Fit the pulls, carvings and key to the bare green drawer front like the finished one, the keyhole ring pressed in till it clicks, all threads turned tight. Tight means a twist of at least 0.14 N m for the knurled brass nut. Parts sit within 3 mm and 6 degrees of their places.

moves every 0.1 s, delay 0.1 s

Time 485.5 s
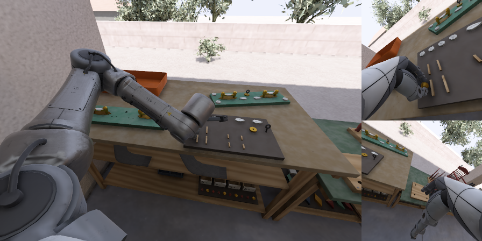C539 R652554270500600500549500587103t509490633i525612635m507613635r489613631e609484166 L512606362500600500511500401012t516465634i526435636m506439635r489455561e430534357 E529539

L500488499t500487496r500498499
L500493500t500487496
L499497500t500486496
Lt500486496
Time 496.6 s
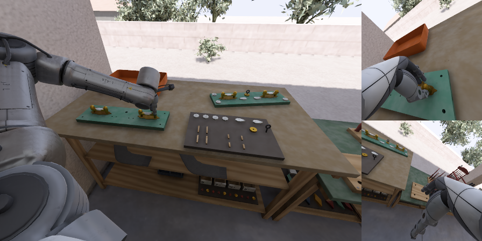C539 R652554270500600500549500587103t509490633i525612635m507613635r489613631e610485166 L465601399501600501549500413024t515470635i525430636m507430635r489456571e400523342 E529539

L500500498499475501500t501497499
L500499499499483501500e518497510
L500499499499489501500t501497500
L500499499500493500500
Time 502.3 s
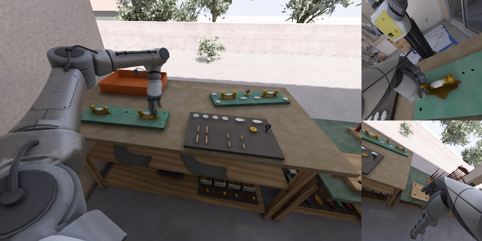C539 R652554270500600500549500587103t509490633i525612635m507613635r489613631e609484166 L465601398500600499487501599012t516465634i526438636m506438635r489454560e420534354 E529539

Lt498492498i499507498m500504499
L499499499501495500500t499497499i500502499m500501499
L499498499501488500500t500500499i500499500m500499500
L499499499500477500500t500501500
L499499499500468500500t500501500i499499500e482495492
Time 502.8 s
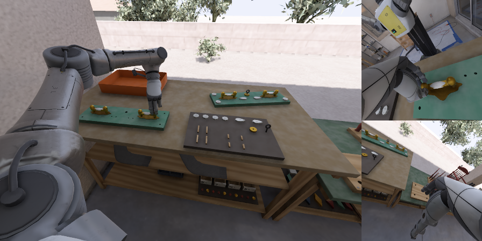C539 R652554270500600500549500587103t509490633i525612635m507613635r489613631e609485166 L465601398500600500470500595015t516466634i526436636m506436636r489454560e417533353 E529539

L500499499500458499500t500501500m500499500
L500498499500451499500t500503500i500497500m500498500
L499498499500448499500i500497499m500497499e461488475
L499499499500446499500
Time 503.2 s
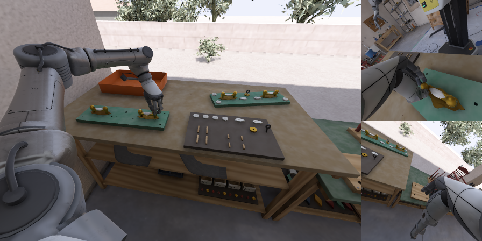C539 R652554270500600500549500587103t509490633i525612635m507613635r489613631e610485166 L465601398499600500417499556020t515469634i526433636m506433635r489454560e403529345 E529539

L500498498500446499500t500499500i500499500
L500498498501448499500m500501500e468485470
L500499499501453499500i500499500m500499500r500501503
L500499498501458499500i500498500r500502505
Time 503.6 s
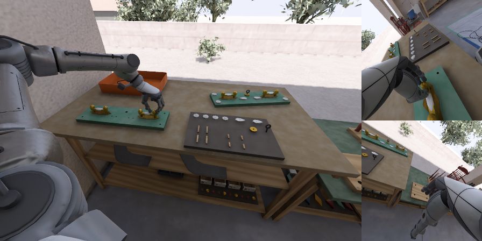C539 R652554270500600500549500587103t509490633i525612635m507613635r489613631e610485166 L465601399499600500401499484020t515468634i526432636m506432635r489454561e389523333 E529539

L500499498501461499500r500501505
L501498498501463499500r500501503
L502498498501464499500r500501503
L501499498501464499500m500499501r500501504
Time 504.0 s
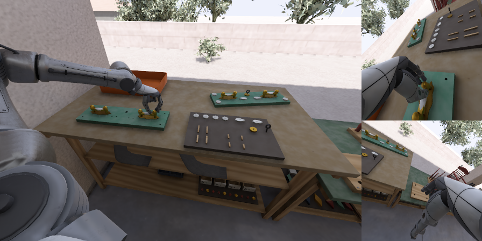C539 R652554270500600500549500587103t509490633i525612635m507613635r489613631e610485166 L465601399499600499424498435022t515468634i526430636m506431635r489456567e384522327 E529539

L501499498501460499500r500500504
L501499498501457499500
L501499499501454499500e513502515
L501499500501450500500r500500501
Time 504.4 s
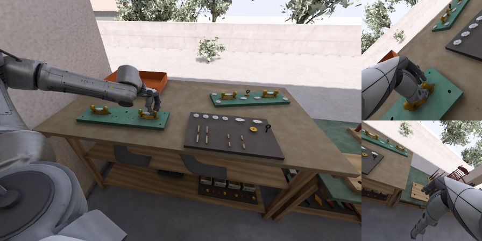C539 R652554270500600500549500587103t509490633i525612635m507613635r489613631e610485166 L465601398500600499477499403022t515468634i526430636m506430636r489456570e385524329 E529539

L501499500501448501500
L501499499500447501500e537500532
L500499498500453501500
L500499498500461502500
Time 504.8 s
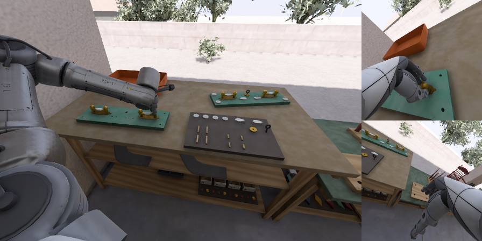C539 R652554270500600500549500587103t509490633i525612635m507613635r489613631e610485166 L465601399501600500549500413022t515468634i526430636m506430636r489456571e398524340 E529539

L500500498500470502500
L500499499499479501500
L500500499499487501500
L500500499500491501500
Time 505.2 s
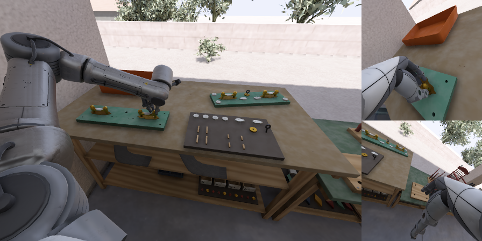C539 R652554270500600500549500587103t509490633i525612635m507613635r489613631e610484166 L465601398500600500575500434022t515468634i526430636m506430636r489456571e406525346 E529539

L499499499500495500500e507497503
hold
hold
hold
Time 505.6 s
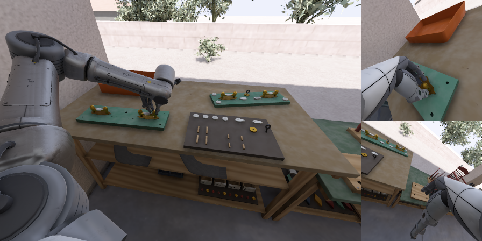C539 R652554270500600500549500587103t509490633i525612635m507613635r489613631e610485166 L465601398500600500578500437022t515468634i526430636m506430636r489456571e407524346 E529539

Lt500501501i500502500m500502500
Lt500497501i500505500m500505500
L500499499t501496501i500506500m501506500
Lt501494500i500506500m501506500
Lt500499499i500506499m500506499
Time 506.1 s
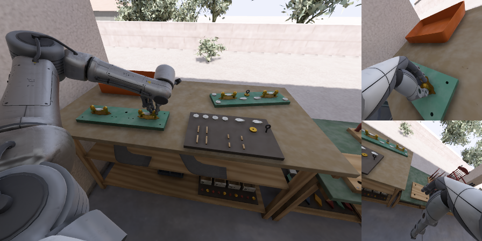C539 R652554270500600500549500587103t509490633i525612635m507613635r489613631e610485166 L465601398500600500578500437015t516466635i526436636m507435636r489456571e407524346 E529539

Lt501497499i500503500m500502499
Lt501491498i499503499m499504498
Lt502485496i498505498m499506497r500500497
Lt502482494i498507497m499508496
Lt501487496i499505498m500506497r500500497
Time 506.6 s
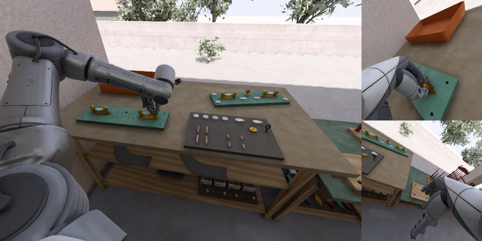C539 R652554270500600500549500587103t509490633i525612635m507613635r489613631e610485166 L465602398500600500578500437012t516465634i526437636m506437636r489456569e407524346 E529539

Lt501488497r500500497
L499499499500504500500t501488497m500505498r500500497
L499499499500510500500t501488497r500500497
L499499499500520500500t501488497r500499497
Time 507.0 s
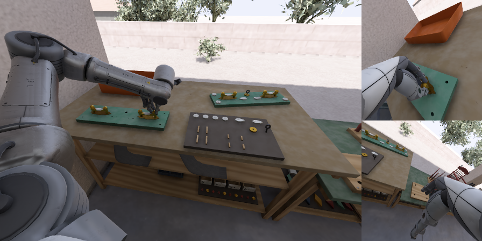C539 R652554270500600500549500587103t509490633i525612635m507613635r489613631e610485166 L465602398500600500573500432012t516465635i526437636m506437636r489456565e406524345 E529539

L499499500500530500500t501488497i499506498r500499497
L499499499500540500500t501487496m500506498r500499497
L499499499500548499500t501485496i498507498
L499500500500553499500t501484495m500507497r500499498
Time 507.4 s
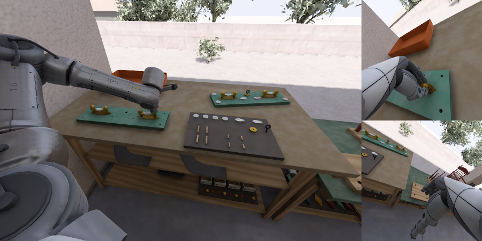C539 R652554270500600500549500587103t509490633i525612635m507613635r489613631e610485166 L465602398499600499526500404012t516465635i526437636m506437636r489455561e394525337 E529539

L499499499500554499500t501484495i498508497e470496471
L499499499500551499500t501484495r500499499
L499500499500548499500t500484495
L499500499500544499500t500484495
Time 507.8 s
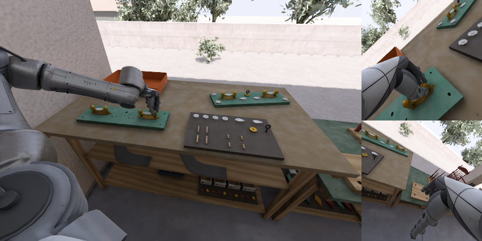C539 R652554270500600500549500587103t509490633i525612635m507613635r489613631e610485166 L465602398499600500453499412012t516464635i525437635m506437636r489454560e384523327 E529539

L499499499500539499500t500485495
L498499500500535499500t500485495
L498500500500534499500t500485495
L499499500499535500500t500485495
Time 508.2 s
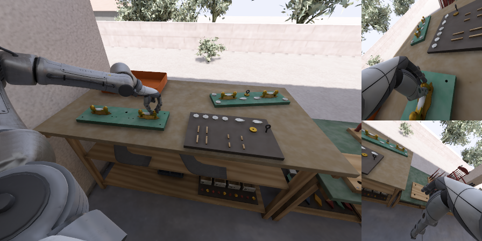C539 R652554270500600500549500587103t509490633i525612635m507613635r489613631e610485167 L465602399500600501414500449011t516464634i526436636m507437636r489454560e384522328 E529539

L500499500499535500500t500486496e513509517
L500499500499538500500t499486496
L500499499499545500500t499486496
L500499499499551500500t499486496
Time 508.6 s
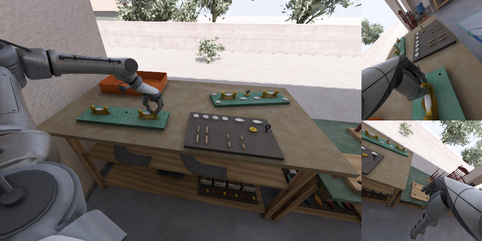C539 R652554270500600500549500587103t509490633i525612635m507613635r489613631e610485166 L465602399500600501400500505012t516464634i526436636m507436636r489454560e391526335 E529539

L500499499499554500500t499486496
L500499499499554500500t499486496e543516533
L500499499499554501500t499486496
L500499499499551501500t499486495
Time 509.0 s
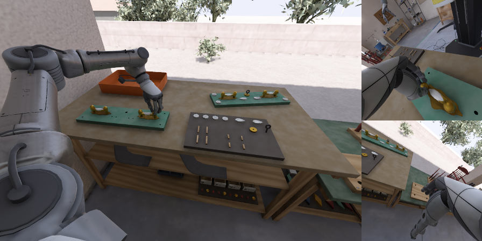C539 R652554270500600500549500587103t509490633i525612635m507613635r489613631e610484166 L465602398501600501433500574012t516464635i526436636m506436636r489454560e407533348 E529539

L500499498499544501500t499486495e539507520
L500499498500536501500t499486495
L500498499500526502500t499485495
L499498499500516502500t498487496i499507497m500506497
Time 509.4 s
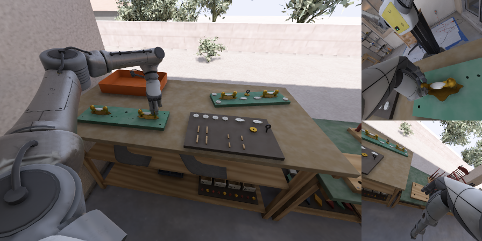C539 R652554270500600500549500587103t509490633i525612635m507613635r489613631e609484166 L465602398501600500481500598012t516464634i526437635m506437636r489454560e418535353 E529539

L499499499500507501500t498488497i499507498
Lt498489497i499506498m500505498
Lt498489497
Lt498489497
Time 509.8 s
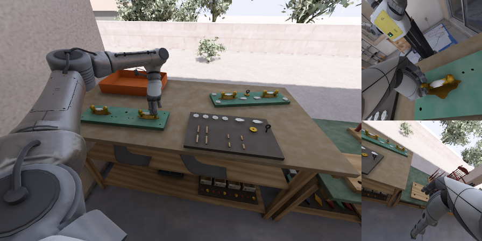C539 R652554270500600500549500587103t509490633i525612635m507613635r489613631e609484166 L465602398500600500487500599012t516465634i526437635m507437636r489454560e419535354 E529539

Lt498489497
L499498499500498500500t499493498i499504499m500503499
L499498499500493500500t500499500i500501500m500501500e501495500
L500498498500486500500t500501500i500499500m500499500
L500498498500476500500
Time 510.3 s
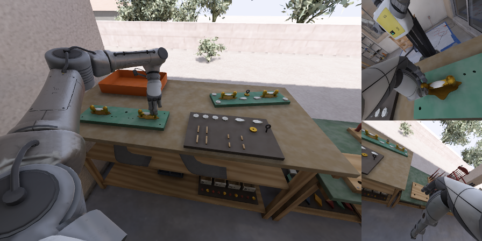C539 R652554270500600500549500587103t509490633i525612635m507613635r489613631e609484166 L465601398500600500477500597014t516466635i526436636m507436636r489454560e418534353 E529539

L499499499500466500500t500500499i500499500
L499499499501456500500t500500499i500499500m500498500
L499499499501449500500t499503500i500496500m500496500e462489478
L499499499500447499500t499504500i500496500m500495500
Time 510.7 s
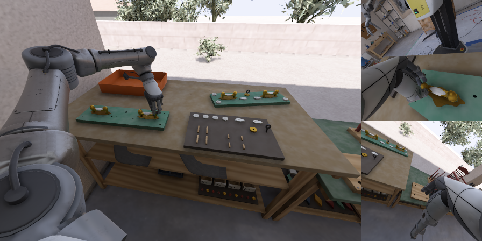C539 R652554270500600500549500587103t509490633i525612635m507613635r489613631e610485166 L465601398499600500425499566018t516468634i526434636m507433636r489454560e405531346 E529539

L499499499501447498500t500503500
L499499499501447499500t500499500r500502504
L500498498501449499500i499499500r500501506e471483471
L500499498501455499500m500500499r500501507
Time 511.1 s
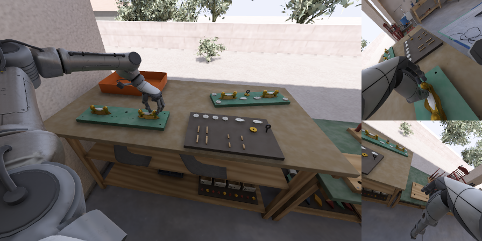C539 R652554270500600500549500587103t509490633i525612635m507613635r489613631e610485166 L465602398498600500400498495023t515469634i526431636m507430636r489455564e391525334 E529539

L500499499501460499500r500501506
L500499499501462499500r500501505
L501499498502464499500r500501503
L502498498502465499500
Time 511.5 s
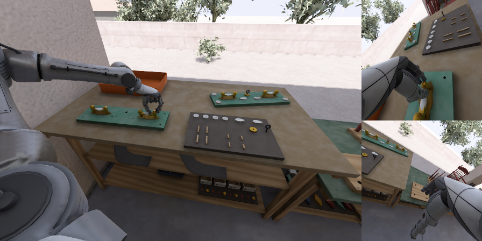C539 R652554270500600500549500587103t509490633i525612635m507613635r489613631e610485166 L464601399499600499419499442023t515469634i525430636m507430635r489456571e384523327 E529539

L502499498501463500500
L501499498501459500500
L501499499501455499500
L500499500501451499500
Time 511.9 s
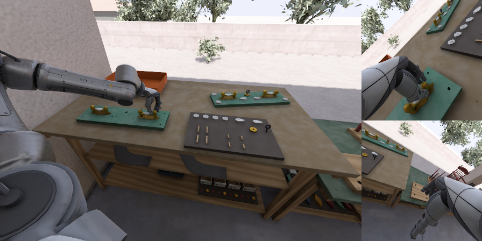C539 R652554270500600500549500587103t509490633i525612635m507613635r489613631e610485166 L465601398500600499466499406023t515469634i525430636m507430635r489457571e384525328 E529539

L500499499501448500500e526502526
L501499499501447501500
L501499499500449501500
L500499499500456502500
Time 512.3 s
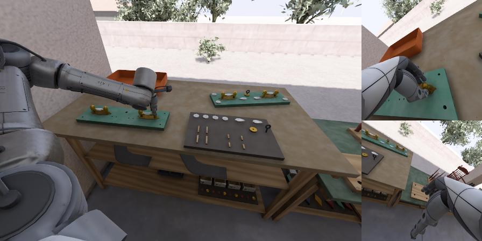C539 R652554270500600500549500587103t509490633i525612635m507613635r489613631e610485166 L465601398501600500540499409023t515469634i525430636m507430635r489457571e395526339 E529539

L500499498500465502500
L500499498499474501500e526499516
L500500498499482501500
L500500499500489501500
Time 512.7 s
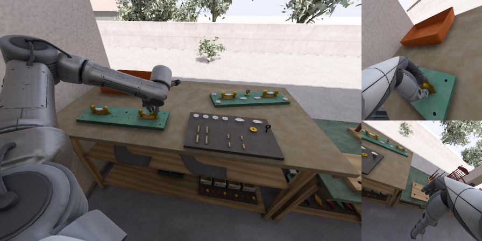C539 R652554270500600500549500587103t509490633i525612635m507613635r489613631e610484166 L465601398500600500574500432023t515469634i525430636m507430635r489457571e405526345 E529539

L500500499500493501500
hold
hold
hold
